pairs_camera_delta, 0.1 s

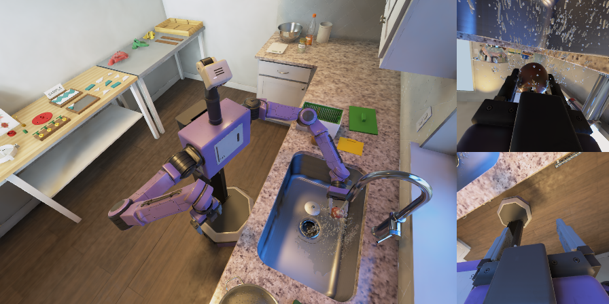R -75 264 814, 7 64 77, -67 60 -43, 94. L 517 292 1006, -27 87 -41, 95 18 -24, 56. Base. Camera 1945, -7 -64 -76

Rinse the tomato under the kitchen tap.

R: position x=+0 y=+0 z=+0 | L: position x=-2 y=+3 z=-4 grip=-5 | base forward=+0 left=+0 turn_left=+0.0
